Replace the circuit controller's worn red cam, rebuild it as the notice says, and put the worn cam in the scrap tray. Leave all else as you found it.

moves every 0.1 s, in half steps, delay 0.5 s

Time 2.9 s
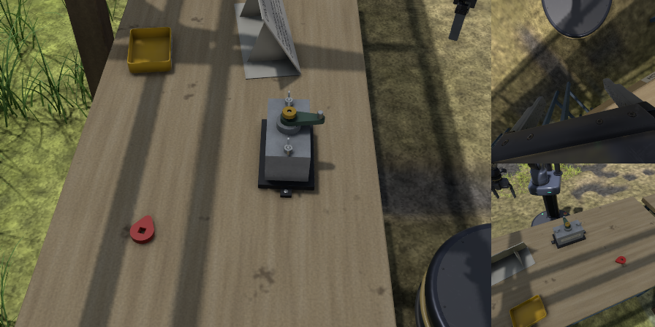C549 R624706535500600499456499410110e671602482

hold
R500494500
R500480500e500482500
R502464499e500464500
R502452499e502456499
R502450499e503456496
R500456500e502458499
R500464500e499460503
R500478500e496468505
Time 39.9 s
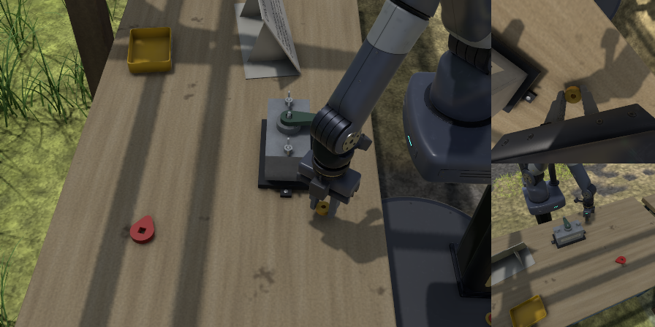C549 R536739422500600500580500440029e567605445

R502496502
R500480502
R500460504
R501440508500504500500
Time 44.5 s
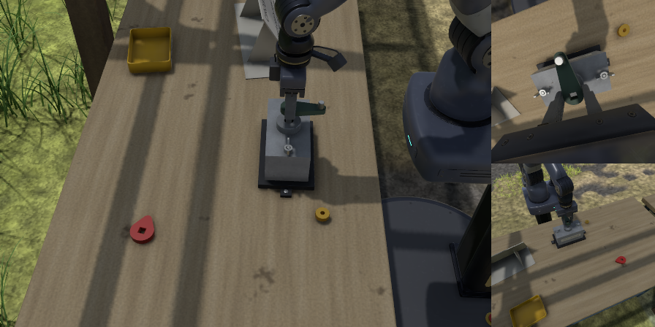C549 R520704463500600500493500400035e582589475

R467544415
R470554429
R476564444
R483570458
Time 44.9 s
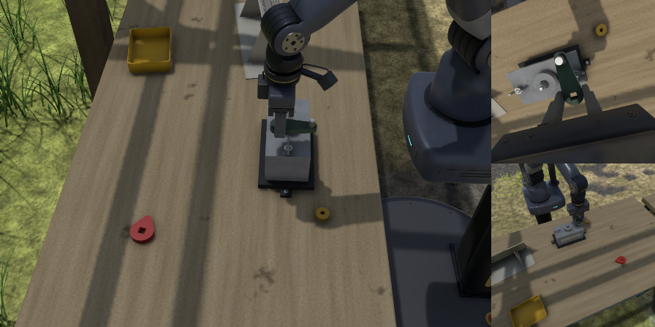C549 R511707442500600501493501400035e572595465

R489572473
R494570485
R497564494
R500554498
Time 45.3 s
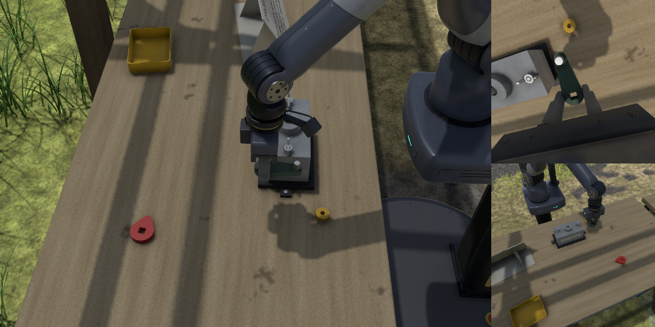C549 R505717427500600501493501400035e562605455

R502536500
R502518502
R502506502
hold
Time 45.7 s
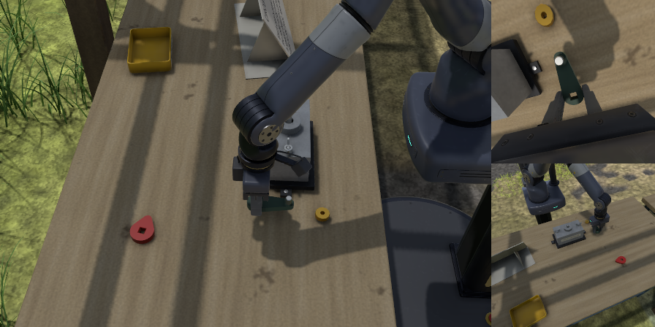C549 R503734421500600500493500400035e554615449

hold
R502500502500500500517
R502496502
R502480502
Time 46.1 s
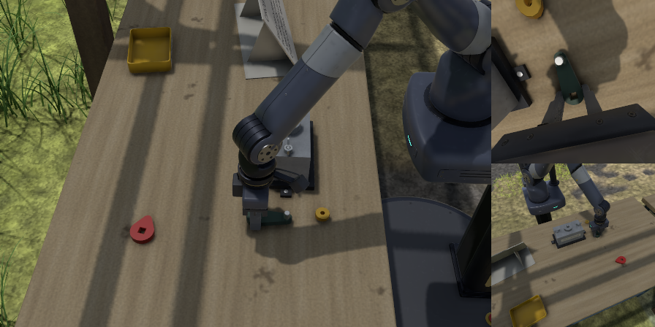C549 R503741421500600500493500400035e552618447

R502460504
R502438504500502500500
R505422506500508500500
R510414515500522500500
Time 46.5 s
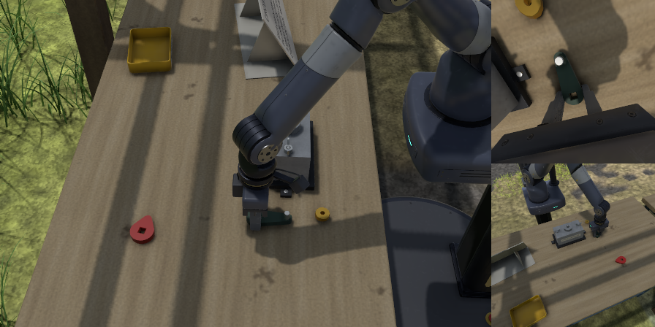C549 R503741421500600500493500400044e552618447

R517416526500540500488
R527424541500566500500
R534442551498588500500
R538460558498598500500
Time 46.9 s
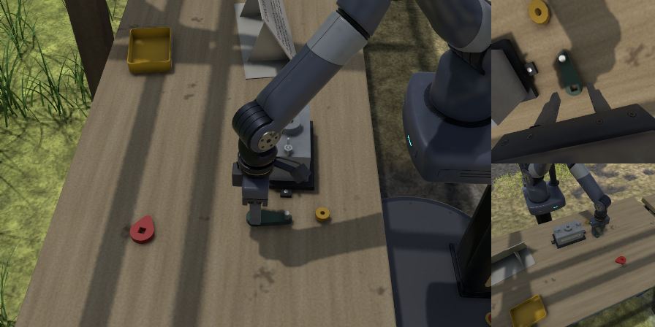C549 R503728421500600500490500400052e557611450

R541472562500604500500
R541480560500604500500
R536486557500598500500
R531498549500582500500
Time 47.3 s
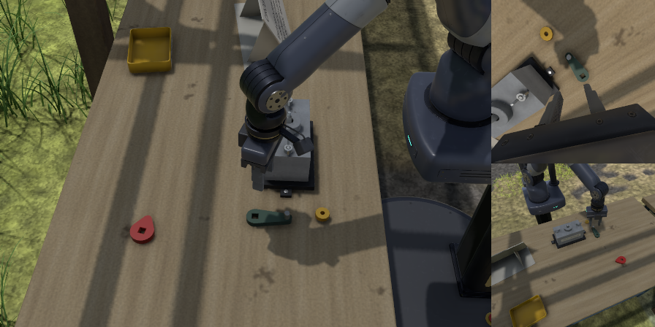C549 R508713429500600500447500415040e567600458

R524512538500564500500
R514534521500536500500
R507548509500516500500
R500540502
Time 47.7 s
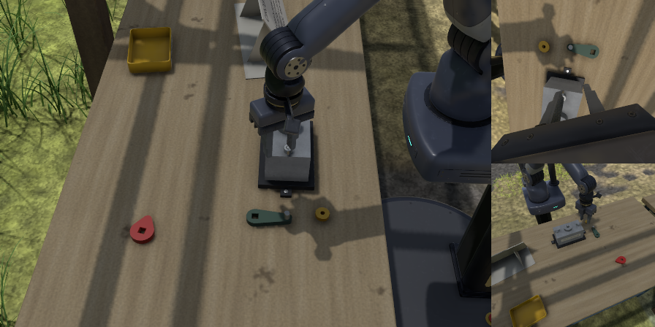C549 R516708442500600500403500476040e575593465

R500524502
R502510502
hold
hold
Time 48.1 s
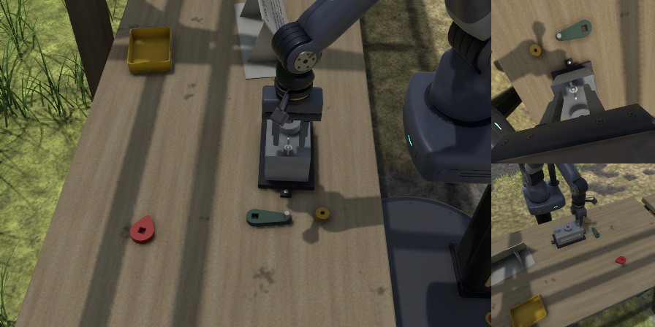C549 R520715447500600500400500508040e574594467

hold
hold
R502498502500500500460
hold
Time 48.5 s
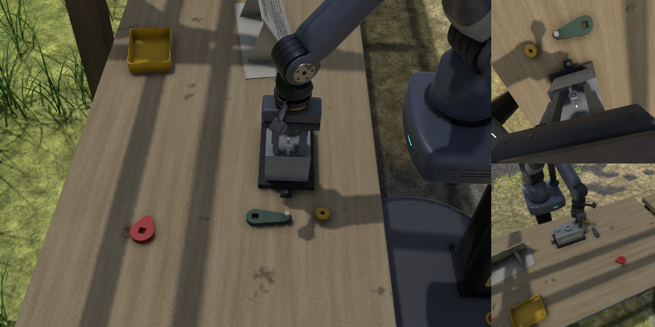C549 R520718447500600500400500508040e572595466

hold
hold
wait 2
R502498502500496500500
R502498502500474500500
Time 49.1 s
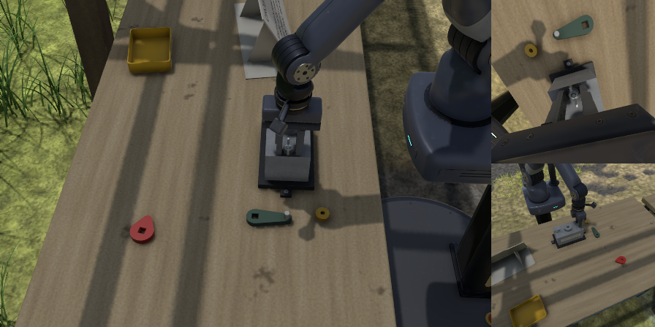C549 R520718447500600500400500508019e572595466

R502498502500446500500
R502498502500416500500
R502498502502394500500
R502498502502386500500
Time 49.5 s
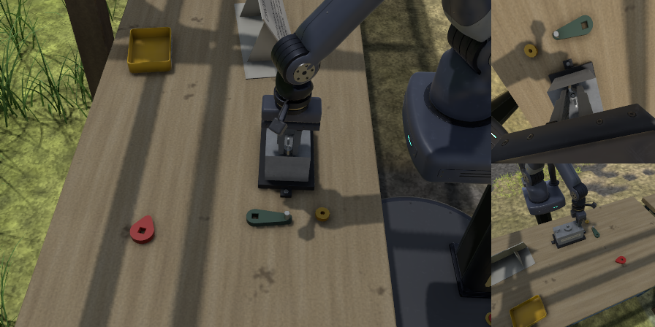C549 R519718447500600500400500504017e572595466

R502498502502382500500
R502498502502382500500
R502498502502380500500
R502498502502382498500
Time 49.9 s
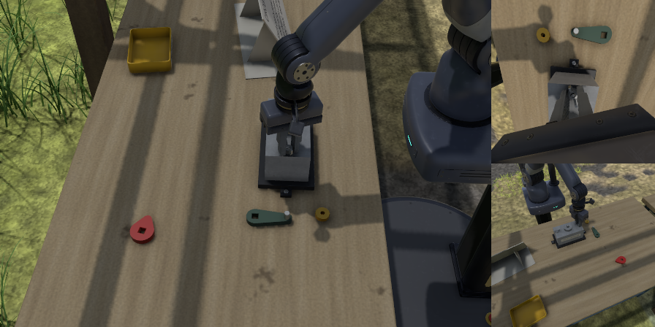C549 R519718447499600500419500441017e572595466

R502498502502384500500
R502498502502384500500
R502498502502380500500
R502498502502384500500
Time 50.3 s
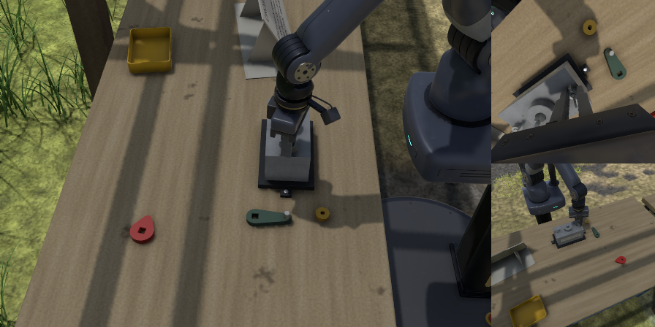C549 R519718447499600500496500400017e572595466

R502498502502382500500
R502498502502380500500
R502498502502380502500
R502498502502382502500
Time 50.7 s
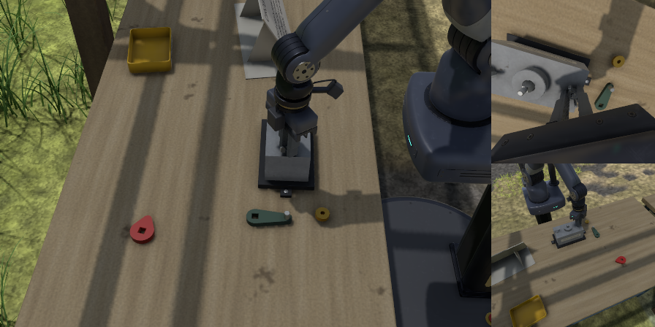C549 R519718447500600499567500426017e572595466

R504498502502382500500
R504498502502382500500
R504498502502384500500
R504498502502382500500
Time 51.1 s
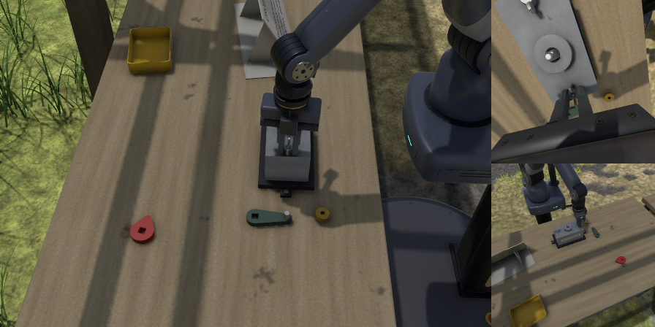C549 R519718447500600500600500506017e572595466

R504498502502386500500
R504498502502406500500
R504498502500432498500
R504498502500462498500
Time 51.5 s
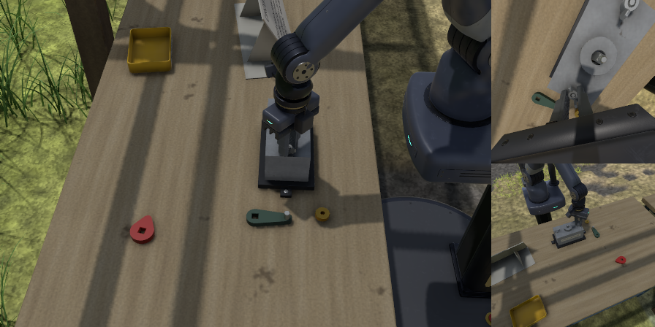C549 R519718447500600500558500581017e572595466

hold
hold
R504498502500504500530
R504498502500512500500
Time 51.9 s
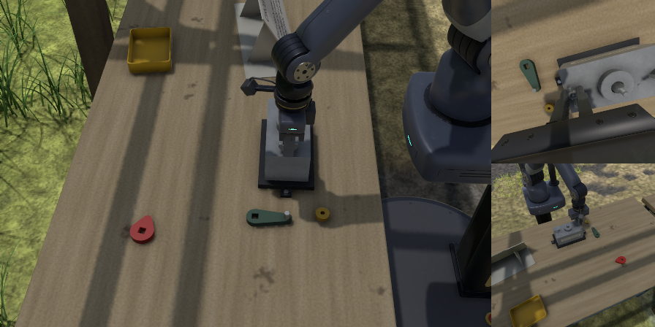C549 R519718447500600500492500600017e572595466

R502498502500534500500
R500500502500558500500
R500500502500586500500
R500498502498604500500
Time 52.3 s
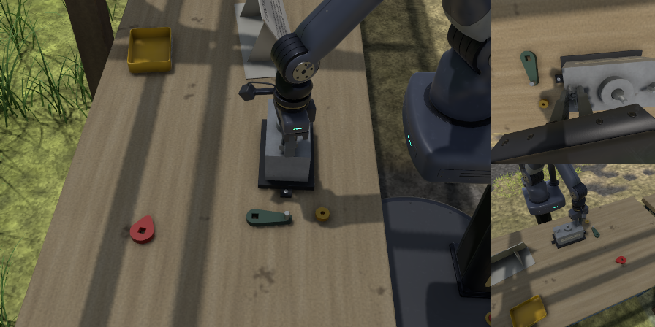C549 R520718447500600500487500599021e572595466

R502498500498616500500
R502500502500618500500
R502500502500618500500
R500498502498618500500
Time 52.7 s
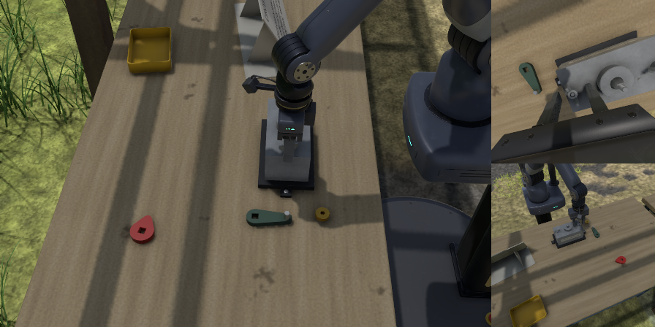C549 R520718447500600500528500596047e572595466

R500498502498618500500
R500498502500616500500
R502500500500618500500
R502500500498618500500
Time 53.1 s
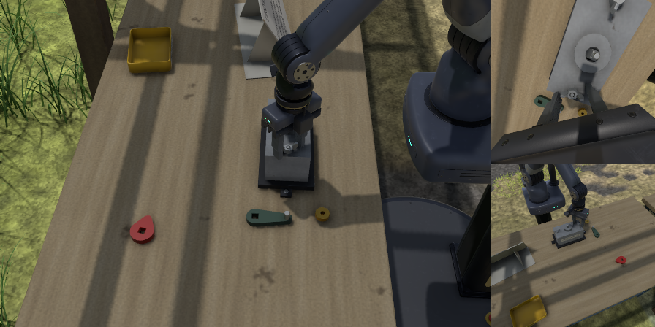C549 R520718447500600500596500528047e572595466

R502498502498618500500
R500498502500618500500
R502498502500618500500
R502500502498620502500
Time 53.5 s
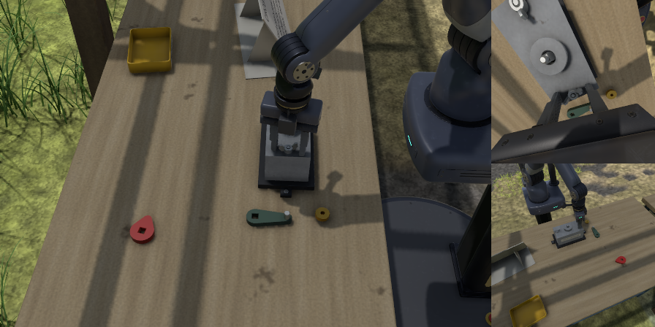C549 R520718447500600500582500443047e572595466

R502500502498618502500
R500498502498616500500
R500498502498618500500
R500498502498620500500
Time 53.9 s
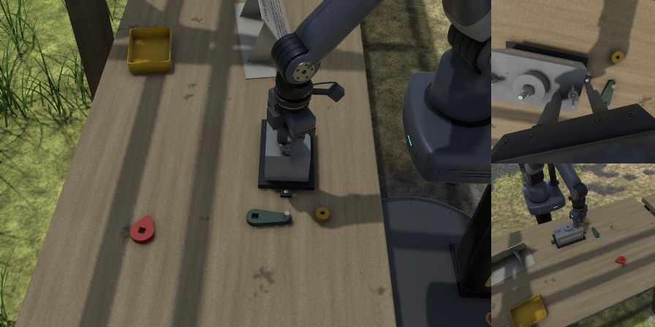C549 R520718447500600500507500400047e572595466

R502500500498618500500
R502500500500618500500
R502498502500616500500
R500498502498618500500
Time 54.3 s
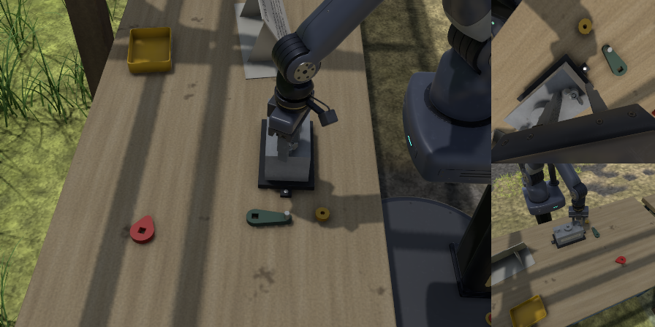C549 R520718447500600500435500424047e572595466

R502498502498620500500
R502500502498614500500
R502500502500596502500
R500498502500572500460
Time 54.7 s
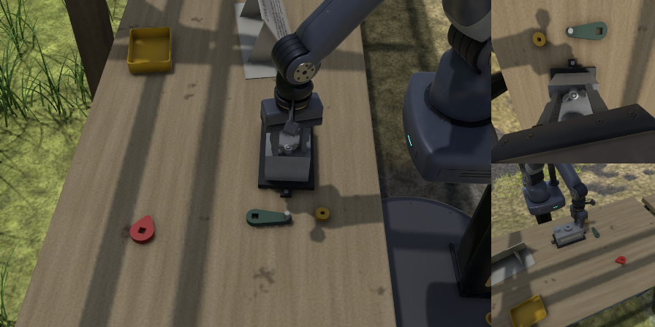C549 R520718447500600500401500514047e572595466

R500498500500538500460
R500500502500512500460
R502500502500500500465
R502498502
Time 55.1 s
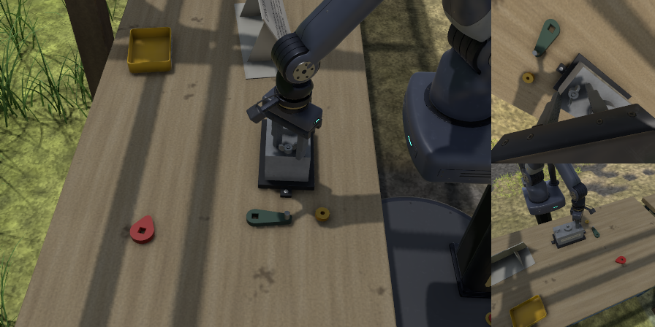C549 R520718447500600500434500576047e572595466

hold
hold
hold
R502498502500496500500
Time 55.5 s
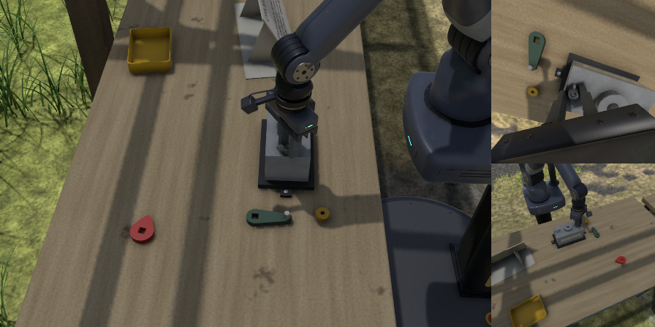C549 R520718447500600500448500586017e572595466

R502498502500472500500
R502498502500442500500
R502498500500412500500
R502498500500392500500
R502498500500384500500
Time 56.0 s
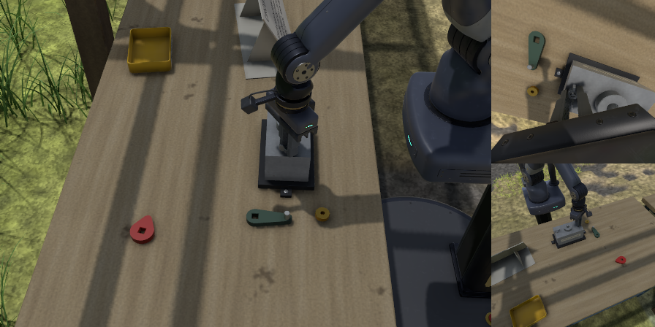C549 R520718447500600500447500585016e572595466

R502498500502382500500
R502498500502380500500
R504498500502382500500
R504498500500382500500
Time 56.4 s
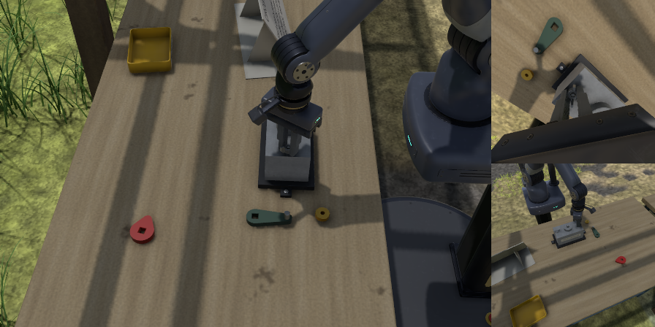C549 R519718447500600500408500539016e572595466

R504498500500382500500
R504498502502380500500
R504498502502380500500
R504498502502382498500
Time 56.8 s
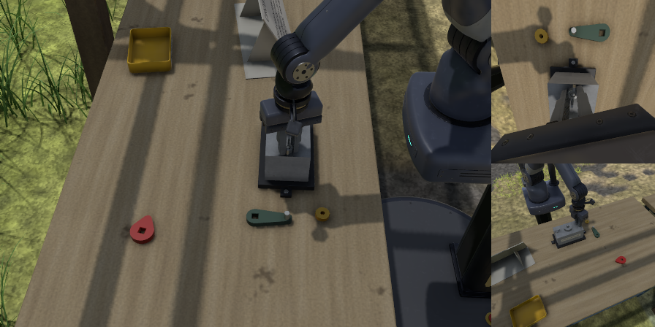C549 R519718447500600500412500453016e572595466

R504498502502384498500
R504498502502384500500
R504498502502382500500
R504498502502382500500
